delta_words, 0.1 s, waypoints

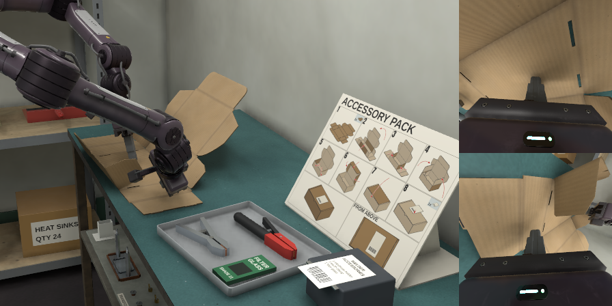R -154 625 1460, -17 65 74, -49 -71 51, 0. L -267 643 1685, 21 97 -14, 3 14 99, 0. Base. Camera 660, 0 35 94, 100 -1 0

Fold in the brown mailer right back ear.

R right 47 down 3 near 10 tipaway 2 tipleft 1 L left 3 down 7 away 1 tipleft 1 open 1 B500501500
